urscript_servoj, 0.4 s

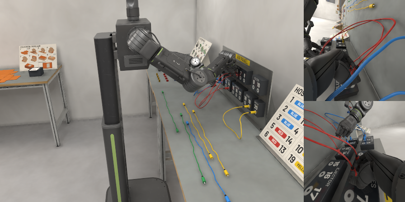R joints 48 9 -46 76 50 -54 -60, 631 51 211, 59 5 -81, 0 100 6, 3, tips 15 27 91, 15 48 93, 6 38 53, -8 36 47, -18 35 42. L joints 32 49 -51 86 94 -32 -99, 563 209 96, 63 -5 -78, 1 100 -6, 3, tips 14 -26 90, 15 -47 92, 6 -37 55, -8 -36 49, -18 -34 44. Torso joints 879. Base. Camera 18 -1386 687, 7 92 -38, 99 -10 -5
servoj([0.8385, 0.1610, -0.8071, 1.3337, 0.8699, -0.9356, -1.0533]) # right
rq_move(246) # right
set_thumb([0.015, 0.027, 0.091]) # right
set_index([0.015, 0.048, 0.093]) # right
set_middle([0.006, 0.038, 0.053]) # right
set_ring([-0.008, 0.036, 0.047]) # right
set_little([-0.018, 0.035, 0.042]) # right
servoj([0.5508, 0.8502, -0.8877, 1.5089, 1.6335, -0.5638, -1.7195]) # left
rq_move(244) # left
set_thumb([0.014, -0.026, 0.090]) # left
set_index([0.015, -0.047, 0.092]) # left
set_middle([0.006, -0.037, 0.055]) # left
set_ring([-0.008, -0.036, 0.049]) # left
set_little([-0.018, -0.034, 0.044]) # left
set_torso([0.879])
set_base([0.000, 0.000, 0.0000])

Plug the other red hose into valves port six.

servoj([0.8380, 0.1629, -0.8058, 1.3338, 0.8703, -0.9368, -1.0519]) # right
rq_move(255) # right
set_thumb([0.017, 0.048, 0.077]) # right
set_index([0.020, 0.027, 0.076]) # right
set_ring([-0.009, 0.036, 0.048]) # right
servoj([0.2967, 1.0632, -0.8282, 1.7611, 1.1139, -0.2869, -1.0945]) # left
rq_move(255) # left
set_thumb([0.015, -0.036, 0.087]) # left
set_index([0.017, -0.038, 0.087]) # left
set_middle([0.006, -0.037, 0.053]) # left
set_ring([-0.008, -0.036, 0.047]) # left
set_little([-0.018, -0.035, 0.043]) # left
